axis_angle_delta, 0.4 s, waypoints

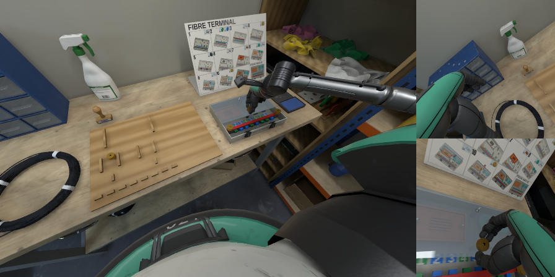R 455 -330 963, -2 1 -100, 93 -36 -2, 24, tips 16 29 124, 23 68 125, 7 69 125, -10 41 56, -22 42 51. L 360 377 1302, 0 -1 -100, -99 -16 0, 96, tips 15 12 123, 21 -106 124, 4 -106 125, -13 -107 122, -28 -104 102. Base. Head -18 52. Camera 94 -23 1363, 54 -19 -82, -30 -95 2

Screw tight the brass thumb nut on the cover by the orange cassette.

right position: 0.0 0.0 0.2; rotation: 0.01 -0.02 1.00 42.4; gripper: 2.9; thumb: 0.0 -0.4 0.0; index: 0.0 0.1 0.0; middle: 0.0 0.1 0.0; ring: 0.0 0.0 0.4; little: 0.0 -0.1 0.4
left position: 0.1 0.1 0.0
base: 0.0 0.0 0.0
